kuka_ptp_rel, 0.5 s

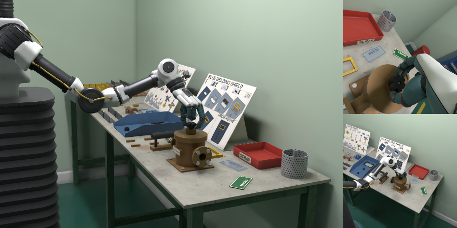R joints 46 11 67 -21 -88 49, 610 -410 161, 0 0 -100, 51 -86 0, 43, tips 15 18 124, 24 76 125, 6 75 125, -10 40 66, -22 39 60. Torso joints 365. Base. Camera -63 -1776 577, 38 89 -24, 92 -39 2

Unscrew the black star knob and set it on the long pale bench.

PTP_REL {A1 -0.13, A2 0.12, A3 0.39, A4 0.12, A5 -0.23, A6 -0.11}
GRIP(17.8)
SET_thumb({thumb_x 1.3, thumb_y 18.1, thumb_z -3.3})
SET_index({index_x -0.8, index_y -11.5, index_z -1.7})
SET_middle({middle_x 0.0, middle_y -11.3, middle_z -2.1})
SET_ring({ring_x 0.0, ring_y 0.0, ring_z -2.1})
SET_little({little_x 0.8, little_y 0.1, little_z -1.2})
